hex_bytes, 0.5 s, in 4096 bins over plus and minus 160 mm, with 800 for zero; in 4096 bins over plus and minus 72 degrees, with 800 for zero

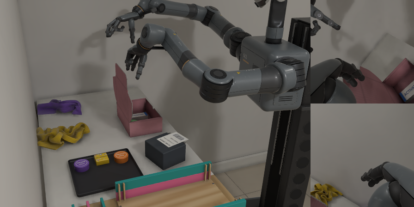R -160 356 1532, -24 92 -31, -88 -34 -33, 96, tips 17 -13 122, 29 106 123, 6 107 125, -13 40 67. L -92 462 1356, -30 95 -5, 36 6 -93, 83, tips 17 3 123, 28 -97 124, 6 -96 124, -13 -40 67. Base. Camera 736, 0 41 91, 100 0 0

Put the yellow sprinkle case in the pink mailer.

80080080080080080000080080080080080080080080080080080080045AB4475480A83F80C21A800800800800800800800800800800800800800800800
